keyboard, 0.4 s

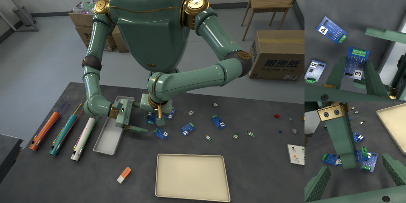R -124 586 332, 87 49 -9, -11 0 -99, 96. L -100 572 334, -33 94 5, -93 -33 13, 34. Camera 664, -14 80 58, 99 17 0

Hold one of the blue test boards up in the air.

R> d19 r1 s1 L> a1 f10 s1 i1 q1 j3 x10
